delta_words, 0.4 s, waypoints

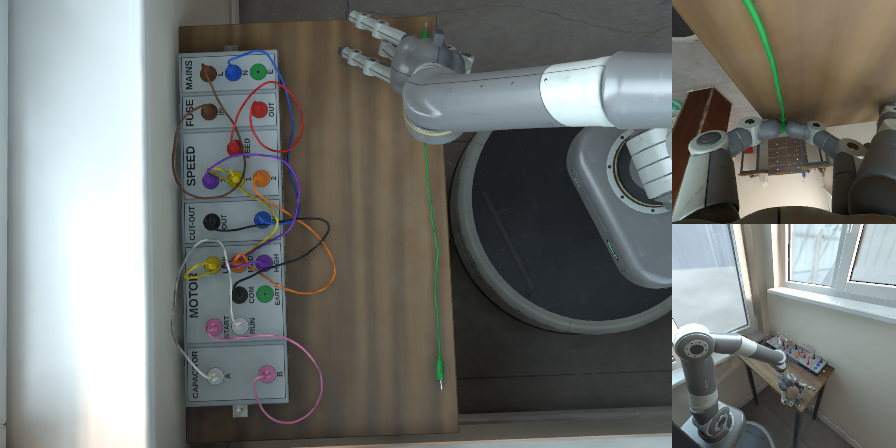R 124 1364 451, 1 82 57, -98 -10 17, 5, tips 0 -16 158, 30 122 160, 0 12 159, -30 122 159. Base. Camera 1373, -1 99 12, 100 1 0

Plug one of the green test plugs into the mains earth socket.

R up 27 tipaway 0 close 5t500512493i500488510m500482490r500486509
